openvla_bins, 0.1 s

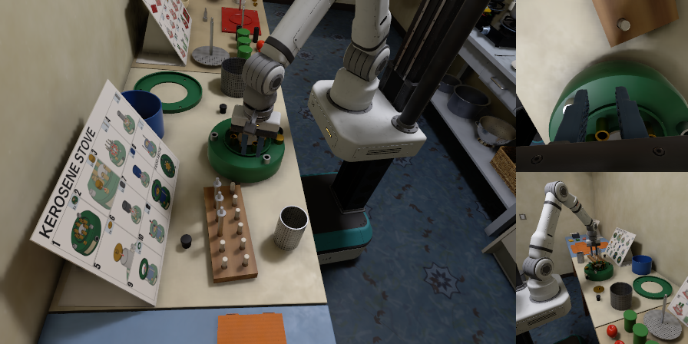R -17 -55 848, -13 66 74, -98 -17 -1, 26. Base. Camera 722, 13 -67 -73

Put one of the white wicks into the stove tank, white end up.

119 138 124 129 123 122 60 128 128 128
